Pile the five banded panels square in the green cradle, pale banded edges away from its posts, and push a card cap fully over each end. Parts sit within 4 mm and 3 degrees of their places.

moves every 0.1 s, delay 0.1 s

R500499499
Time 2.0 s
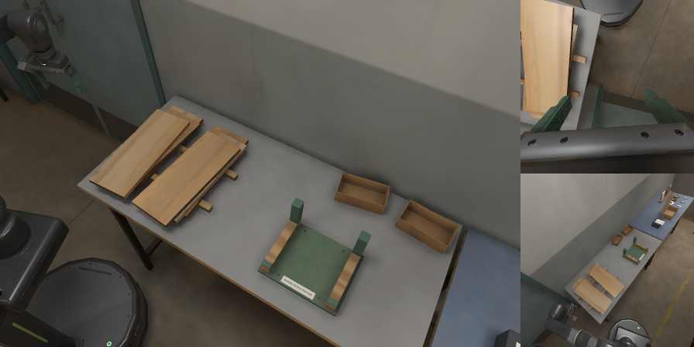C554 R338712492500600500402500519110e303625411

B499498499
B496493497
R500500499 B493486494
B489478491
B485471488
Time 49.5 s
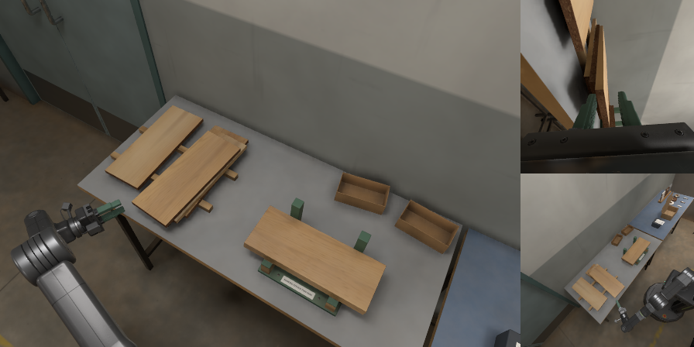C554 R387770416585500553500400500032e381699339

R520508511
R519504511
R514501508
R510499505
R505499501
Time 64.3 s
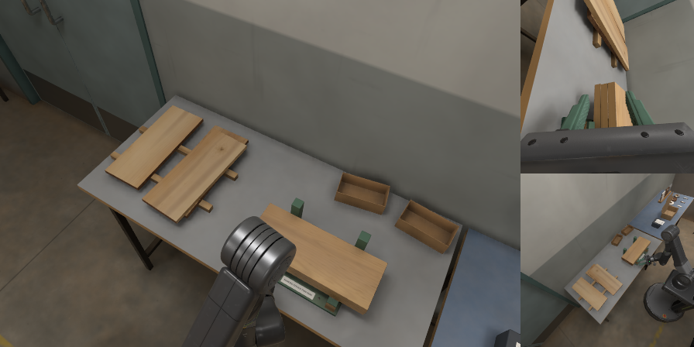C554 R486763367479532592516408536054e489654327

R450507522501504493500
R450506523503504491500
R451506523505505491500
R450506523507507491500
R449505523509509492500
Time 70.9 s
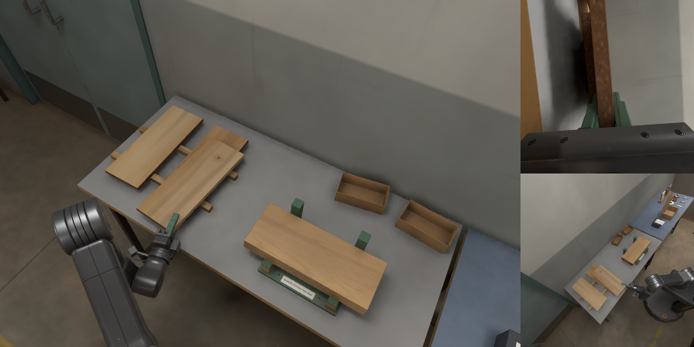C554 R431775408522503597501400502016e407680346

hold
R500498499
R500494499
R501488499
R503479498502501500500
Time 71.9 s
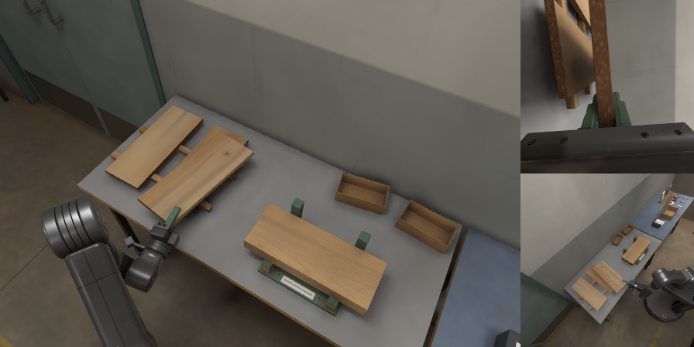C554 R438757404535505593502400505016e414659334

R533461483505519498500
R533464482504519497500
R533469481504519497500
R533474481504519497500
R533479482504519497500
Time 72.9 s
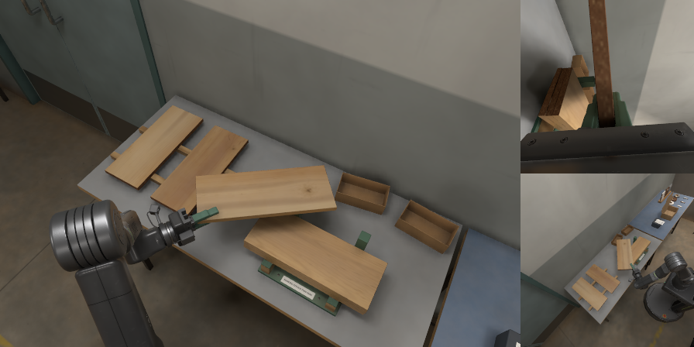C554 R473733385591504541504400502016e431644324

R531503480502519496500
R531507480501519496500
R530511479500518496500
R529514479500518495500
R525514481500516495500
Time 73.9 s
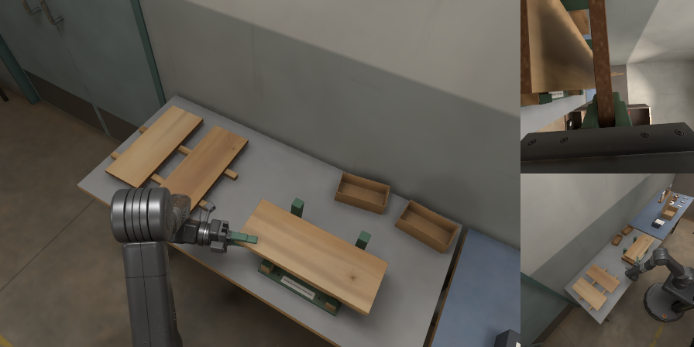C554 R499744368599504483504400499016e446655339

R500497499499500494500
hold
R500497499499500494500
hold
R501498498499500495500
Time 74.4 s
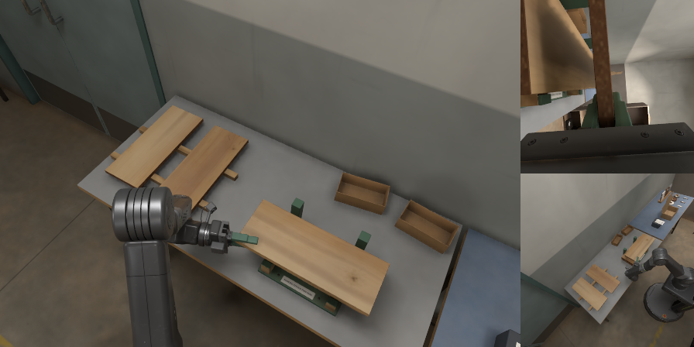C554 R498744368599501483501400500016e445657340

R501497498
R500499499
R499507499499500495500
R499517499499501494500
R499524499499502494500
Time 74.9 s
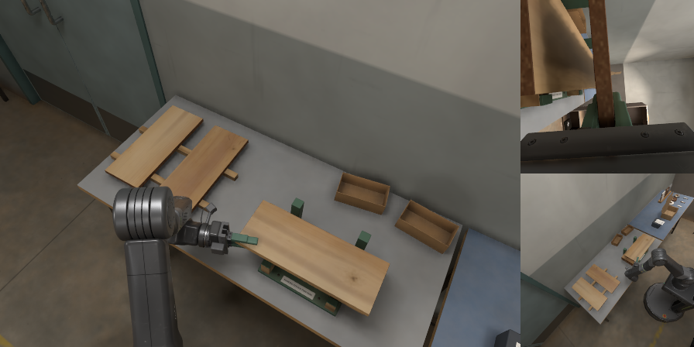C554 R498747368599500483500400500016e445661344

R500526499499501494500
R500520498
R500512498499500496500
R500506498
R501504498500500500516
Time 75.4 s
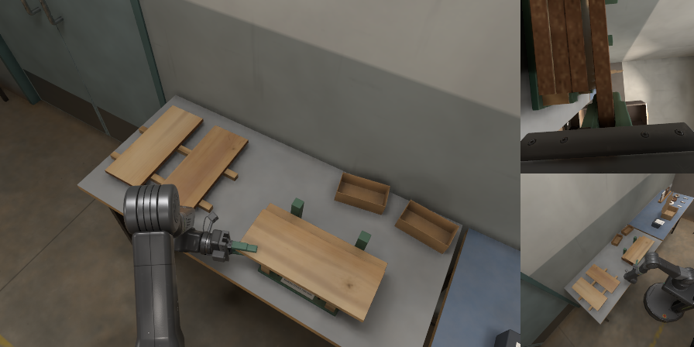C554 R498759368598498481498400501016e445671351

hold
R500498499
hold
hold
hold
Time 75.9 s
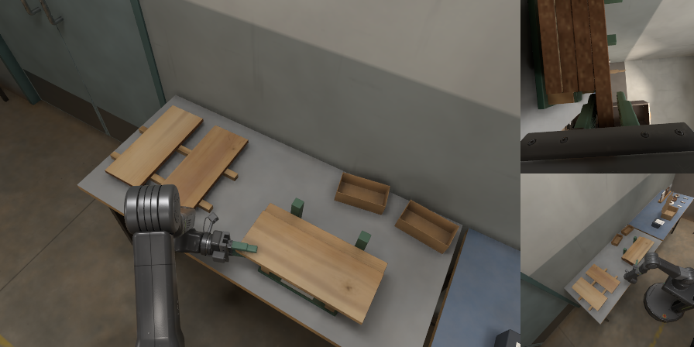C554 R498760368598499481499400500032e445670351

hold
hold
R496499490
R491499481
R492498471500499502500
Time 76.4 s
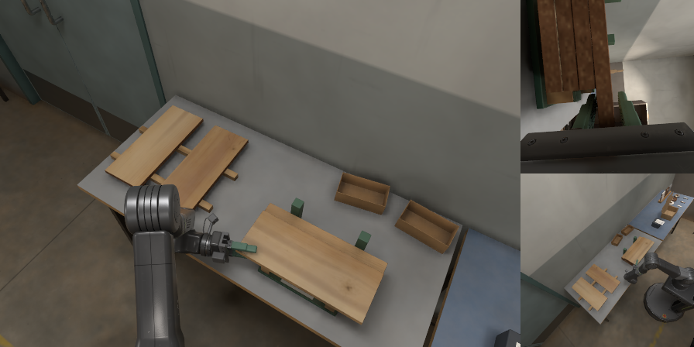C554 R497760366598498481498400501032e443670350

R500497465500498505500
R519495464501496510500
R537494467502494515500
R545493468502493518500
R544494470502492519500
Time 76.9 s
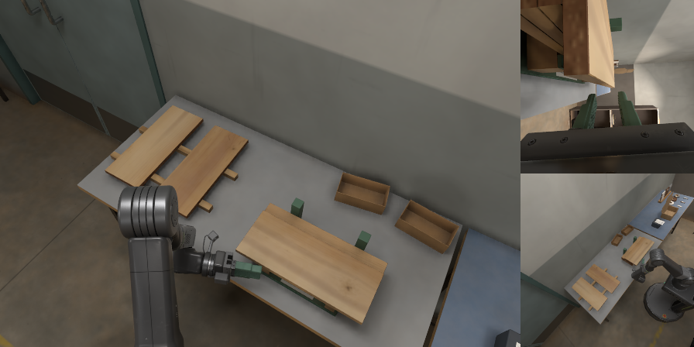C554 R506758348598515489515401500032e453653337

R540494473502491519500
R535494478501492517500
R526496489501495511500
R517499501501498506500
R512501511500499502500
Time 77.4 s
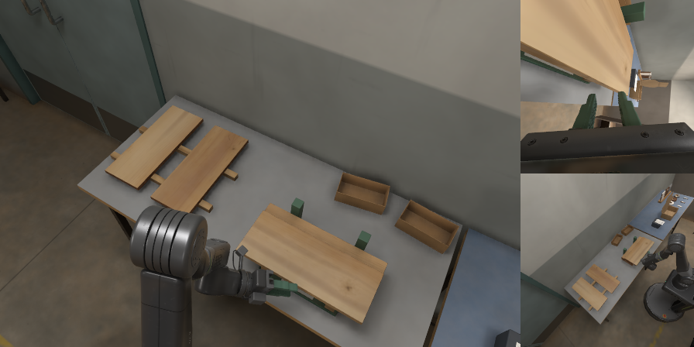C554 R525756338591542502542409501032e466639316

R510501516
R510500519
R511499520
R511499518
R509499514
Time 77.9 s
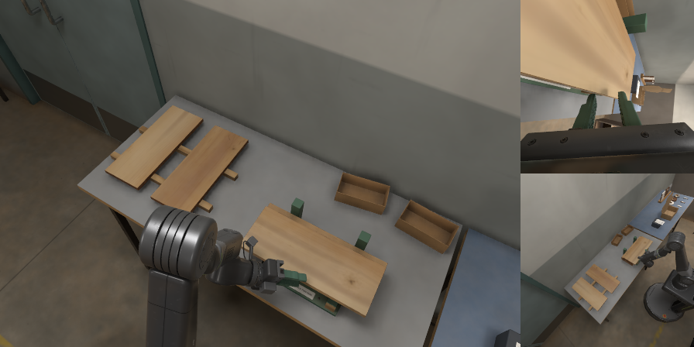C554 R530756346590543502543410502032e468640318

R506499510
R504500506
hold
R501499502
hold
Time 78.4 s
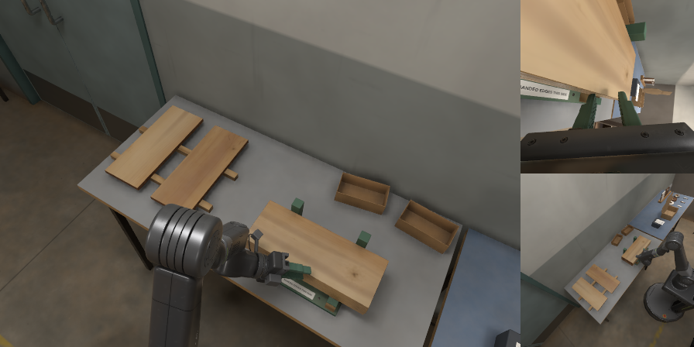C554 R533756350590543502543410502032e470642319

hold
R497497498501499500503
R491496495500498499511
R479496496498496499500
R467498503496493498519
R456501515494489496500
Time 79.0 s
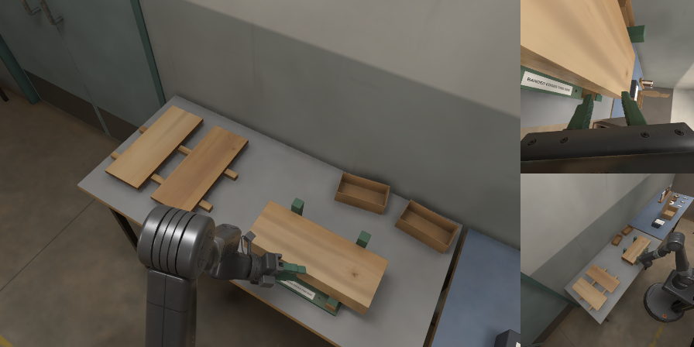C554 R524755350590542507542409507051e464640318

R448505526493486495509
R445507532493485495500
R445507534494485494508
R445507533495486494500
R444507533496486494508
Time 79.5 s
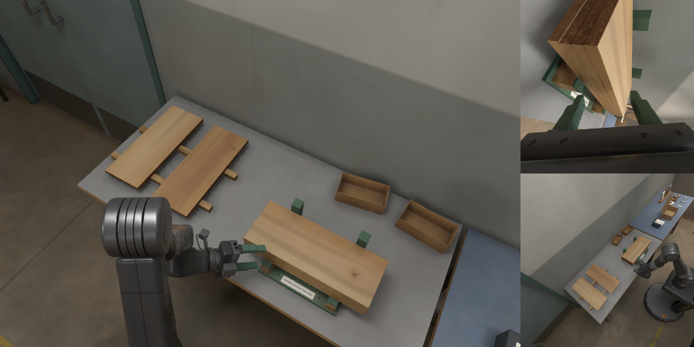C554 R495758367590534526527408528068e444646329

R445507533498487494500
R445507533499488494500
R445507532500489494500
R445507532502490495500
R445507532503492495500
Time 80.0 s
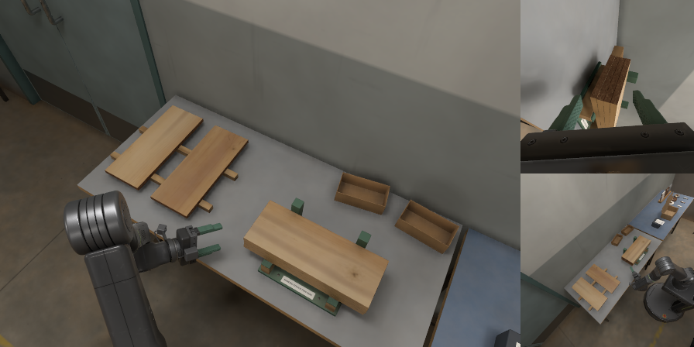C554 R464763386586525545510406533076e423657335

R445507532504493495500
R445507532505493496500
R445506532506494497500
R445506531507495498500
R445507531507496499500
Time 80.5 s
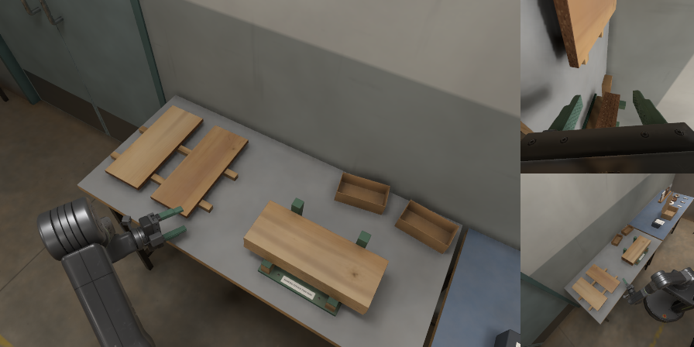C554 R433766404582514556499403524076e404671339

R446507531508497500500
R446507531509498501500
R448506529510498501500
R453505527510499502500
R465504520507499502500
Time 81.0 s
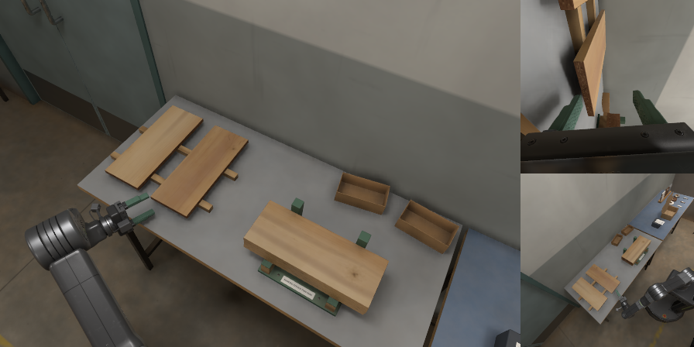C554 R406770419580506560500400510076e392686341

R478502513505499501500
R490500506
R498500501501500501500
hold
R501499499500500500500
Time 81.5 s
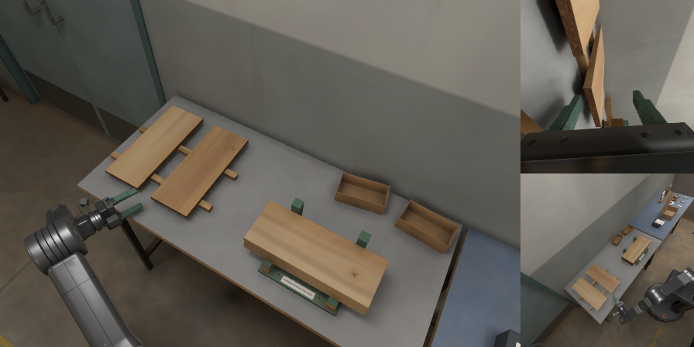C554 R398771424580504560502400504076e387695342

R502499500
R506502504
R512505508
R518507512
R522506515500499500500
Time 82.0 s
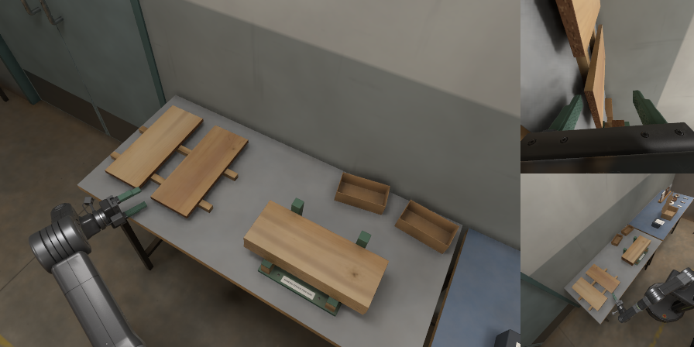C554 R402774427580503560502400504076e390696344

R524503516
R522500516
R522499516
R521499515
R517499511
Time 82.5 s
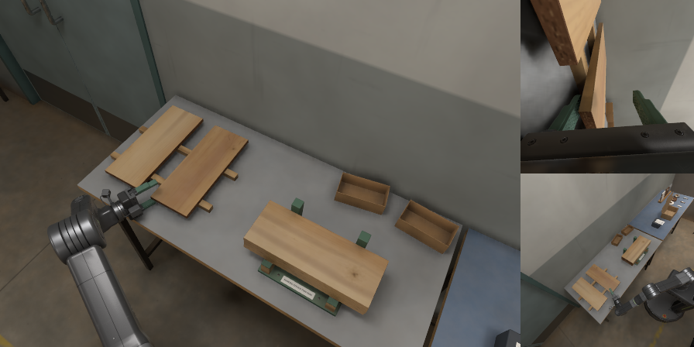C554 R413775436579503561501400504076e396698349

R512499508500500500479
R506499504499500501500
R502499500498500502460
R501499498497500502460
R501500498497500502460
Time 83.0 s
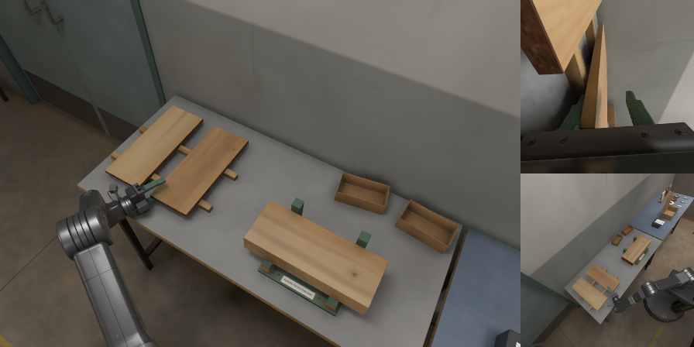C554 R418775439579507560503400507036e400697351

R500500499497500502476
R500499499497500502500
hold
hold
hold
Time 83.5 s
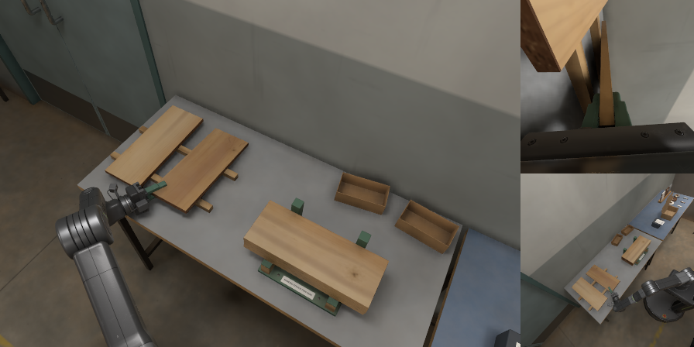C554 R418775439579511560506401510016e400695351

R500499499500500500492
R500499499500500500492
R500499499500500500492
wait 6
R500498498
hold
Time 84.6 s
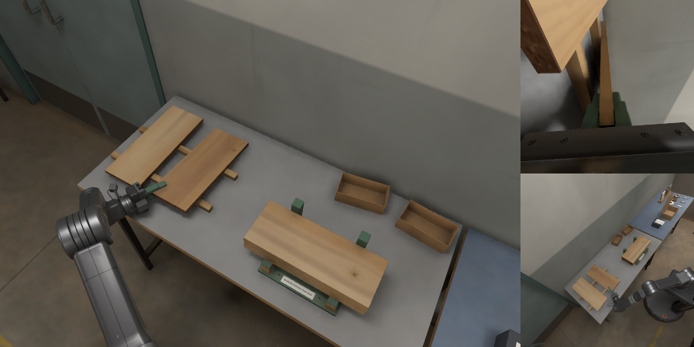C554 R418775439579511560506401510016e400695351

hold
hold
R500493498
R501487498
R504477496501499499500
R509469493503497497500
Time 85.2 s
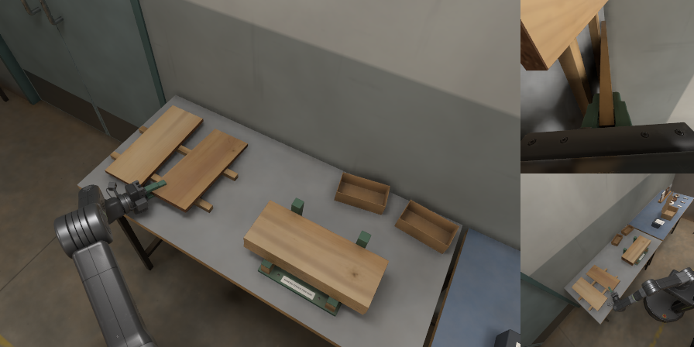C554 R418771438578515561509401513016e402689349

R518463487505495495500
R527463480505493495500
R536465474504491496500
R542468469504489497500
R546471467504490497500
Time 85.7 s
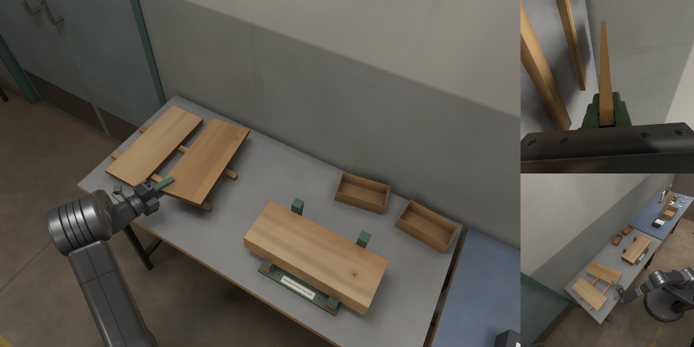C554 R434754427565511575505401511016e413665339

R546472467504490497500
R546473467504489498500
R546475466504488498500
R546477466504488498500
R546478466505488498500
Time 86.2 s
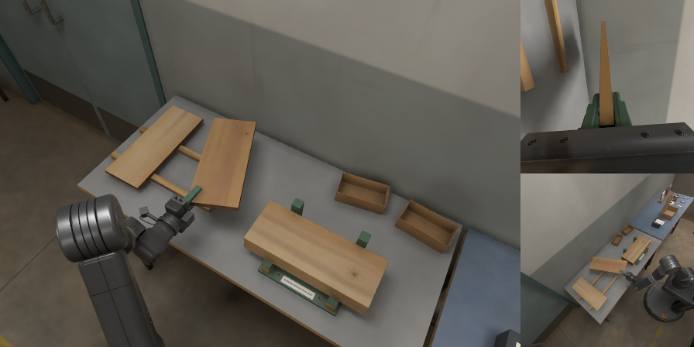C554 R459742409544510589503401510016e431646326

R547480465505488498500
R548482465505487498500
R548485465504487498500
R547487465505487499500
R544489466505488499500
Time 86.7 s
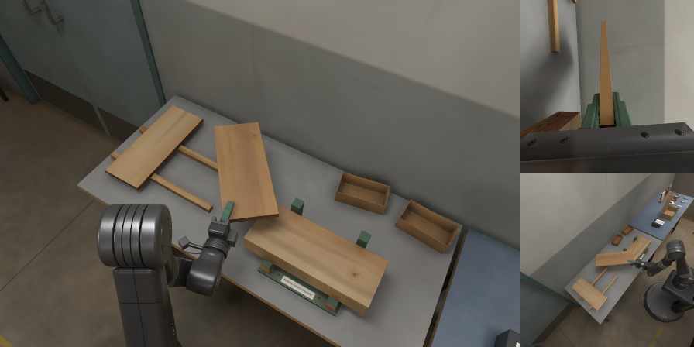C554 R484735390518508598500400509016e456640319

R542490467505488499500
R541492468505488500500
R541494468505489500500
R542495468505489500500
R543496467506489500500
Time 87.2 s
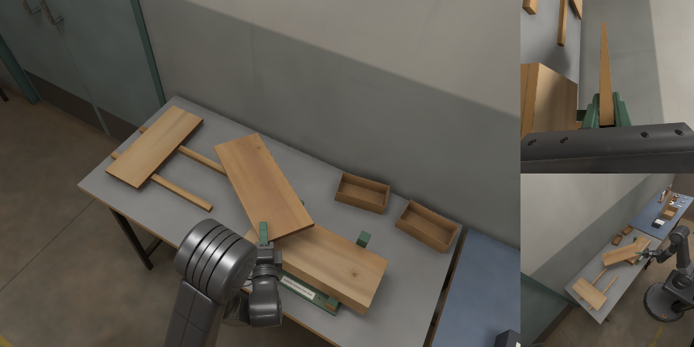C554 R507732372492508599498400507016e489640306

R545499466506488500500
R546502465505487500500
R548504463505487500500
R548506462505487501500
R547509463505487501500
